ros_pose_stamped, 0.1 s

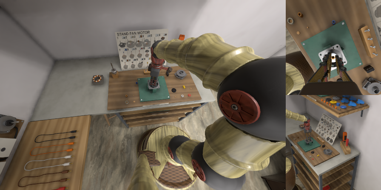R 457 127 96, 0 0 -100, 97 -26 0, 14. Camera 35 193 678, 48 2 -88, 3 -100 0
pose: {position: {x: 0.4565, y: 0.1274, z: 0.0961}, orientation: {x: -0.793, y: -0.609, z: -0.001, w: 0.001}}
gripper: {position: 0.0135}

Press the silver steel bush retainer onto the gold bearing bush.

pose: {position: {x: 0.4566, y: 0.1280, z: 0.0951}, orientation: {x: -0.793, y: -0.609, z: 0.001, w: 0.002}}
gripper: {position: 0.0130}
